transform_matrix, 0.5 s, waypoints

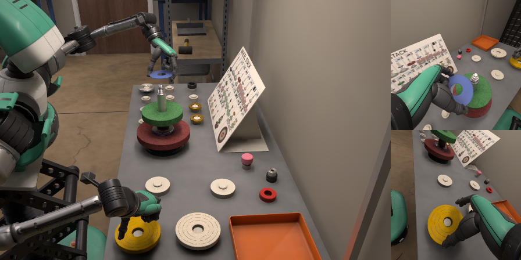R 369 -366 858, -12 13 -98, 74 67 0, 96, tips 15 -12 123, 23 105 125, 6 106 125, -10 40 66, -21 39 60. L 516 156 1038, -27 -40 -88, -87 49 5, 55, tips 15 3 125, 16 -88 125, 7 -45 62, -10 -43 56, -22 -42 51. Base. Camera 371 -1066 1574, 18 83 -53, 98 -21 0
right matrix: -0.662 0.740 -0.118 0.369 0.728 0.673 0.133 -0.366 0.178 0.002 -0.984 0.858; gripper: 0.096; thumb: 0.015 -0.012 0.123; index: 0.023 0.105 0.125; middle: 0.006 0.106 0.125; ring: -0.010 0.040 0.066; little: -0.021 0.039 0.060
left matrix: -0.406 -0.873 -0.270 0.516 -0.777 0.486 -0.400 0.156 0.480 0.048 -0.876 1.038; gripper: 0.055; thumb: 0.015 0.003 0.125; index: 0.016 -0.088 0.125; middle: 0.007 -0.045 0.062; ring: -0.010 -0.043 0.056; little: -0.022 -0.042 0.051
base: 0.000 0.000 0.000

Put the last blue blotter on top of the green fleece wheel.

right matrix: -0.662 0.740 -0.118 0.369 0.728 0.673 0.133 -0.366 0.178 0.002 -0.984 0.857; thumb: 0.016 -0.012 0.124; middle: 0.005 0.106 0.125; ring: -0.010 0.041 0.066
left matrix: -0.517 -0.793 -0.322 0.501 -0.709 0.607 -0.359 0.084 0.480 0.043 -0.876 1.047; gripper: 0.039; thumb: 0.018 -0.028 0.125; index: 0.017 -0.061 0.123; middle: 0.007 -0.045 0.063
